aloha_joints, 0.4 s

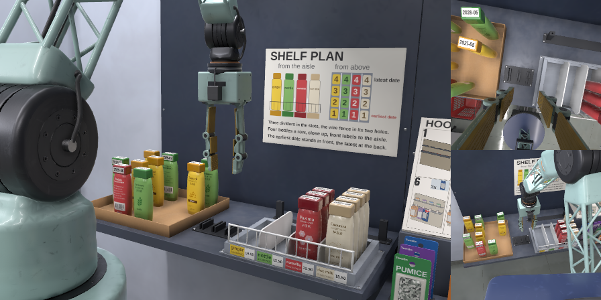R joints -9 30 115 -2 35 10, 690 99 204, 0 -2 -100, 1 -100 2, 62. Torso joints 160. Base. Camera -309 -500 453, 84 51 -18, 52 -86 2
[-0.160, 0.518, 2.013, -0.036, 0.611, 0.175, 0.35, 0.160, 0.000, 0.000, 0.000]

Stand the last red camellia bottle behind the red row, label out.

[-0.300, 0.529, 1.993, -0.002, 0.622, 0.282, 0.35, 0.160, 0.000, 0.000, 0.000]
